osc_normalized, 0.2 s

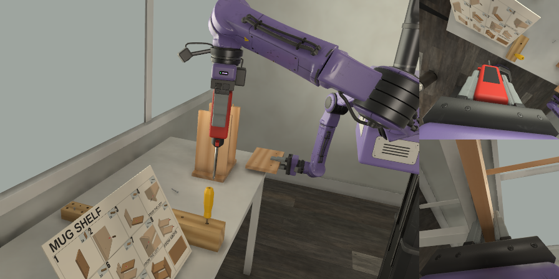R 451 -467 786, 100 1 -2, 2 3 100, 22. L 461 450 1243, 2 0 -100, 28 -96 1, 46. Base. Camera 236 1161 1458, 31 -89 -34, -93 -35 7

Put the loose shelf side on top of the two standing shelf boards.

[0.008, 0.024, 0.150, -0.213, -0.001, 0.008, 1.00, 0.000, 0.000, 0.000, 0.000, 0.000, 0.000, 0.23, 0.000, 0.000, 0.000]
